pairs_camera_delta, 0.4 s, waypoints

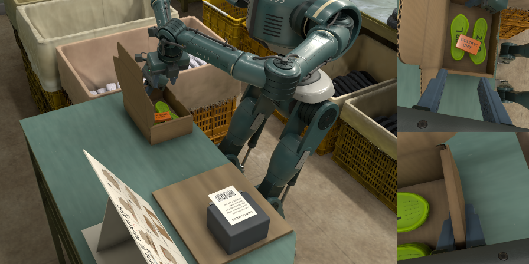R -202 -119 1654, -51 80 31, -48 -57 67, 9. L -100 -148 1362, -17 50 85, 92 -22 32, 44. Base. Camera 966, 2 -78 -62

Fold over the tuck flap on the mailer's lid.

R: position x=-2 y=+2 z=+4 rotation rx=+1.4 ry=-1.1 rz=+1.6 grip=-8 | L: position x=-50 y=-4 z=-36 rotation rx=+11.5 ry=-5.6 rz=-0.4 | base forward=+0 left=+0 turn_left=+0.0
